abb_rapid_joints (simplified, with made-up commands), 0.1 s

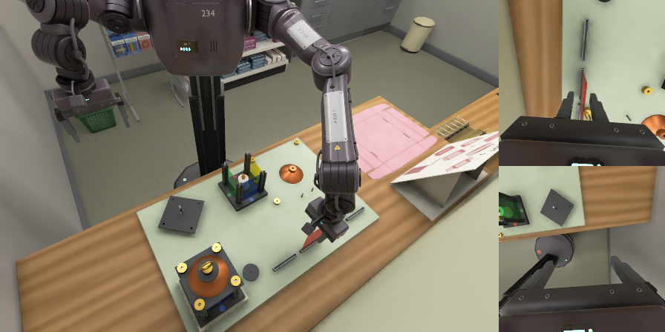R joints 149 51 -134 123 -77 30 127, 404 -249 342, 0 0 -100, 41 -91 0, 110. L joints 87 25 -117 41 -68 19 46, 629 322 101, 0 0 -100, -89 -45 0, 30. Torso joints 819. Base. Camera 923 44 818, -61 11 -78, 11 99 6
T_ROB_R: MoveAbsJ [148.8,51.3,-134.4,122.8,-76.7,30.3,127.3], v10, fine, tool0;
T_ROB_R: g_MoveTo 110.0;
T_ROB_L: MoveAbsJ [87.0,25.2,-117.5,40.6,-68.1,19.4,46.5], v10, fine, tool0;
T_ROB_L: g_MoveTo 29.7;
Set_torso [819.4];
Set_base [0.0,0.0,0.0];

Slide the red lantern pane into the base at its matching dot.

T_ROB_R: MoveAbsJ [148.8,51.4,-134.4,122.9,-76.7,30.3,127.3], v10, fine, tool0;
T_ROB_L: MoveAbsJ [86.3,25.0,-117.4,40.1,-67.5,19.2,46.5], v60, fine, tool0;
Set_base [0.0,0.1,0.0];
